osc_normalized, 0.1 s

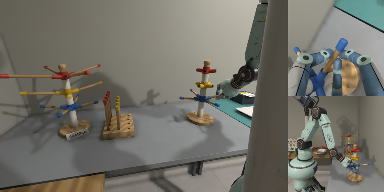R 491 -219 151, 75 -11 -66, -67 -8 -74, 11, tips 0 -14 147, 9 9 148, -10 10 147. Base. Camera -135 334 401, 93 -16 -33, -18 -98 -2

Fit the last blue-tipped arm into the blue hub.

[0.000, 0.000, 0.000, 0.000, 0.000, 0.000, 1.00, 0.000, 0.000, 0.000, 0.000, 0.000, 0.000, 0.000, 0.000, 0.000, 0.000, 0.000, 0.000]
